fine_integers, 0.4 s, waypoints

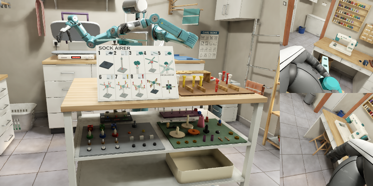R 389 -551 1132, 0 0 -100, 100 0 0, 96, tips 15 -12 123, 21 106 124, 4 106 125. L 437 160 1217, -8 -87 -50, -100 8 1, 15, tips 15 -25 124, 15 -66 125, 7 -45 63. Base. Camera 1560 1115 1208, -78 -56 -27, -59 81 2
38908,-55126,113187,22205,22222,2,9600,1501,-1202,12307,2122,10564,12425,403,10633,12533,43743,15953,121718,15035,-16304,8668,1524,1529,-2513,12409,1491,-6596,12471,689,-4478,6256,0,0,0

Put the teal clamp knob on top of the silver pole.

38890,-55132,113171,22206,22223,1,9600,1500,-1198,12309,2123,10560,12426,403,10630,12534,43333,16016,120797,15040,-16300,8667,41,1653,-4267,11926,1742,-5058,12017,689,-4480,6248,6,3,0
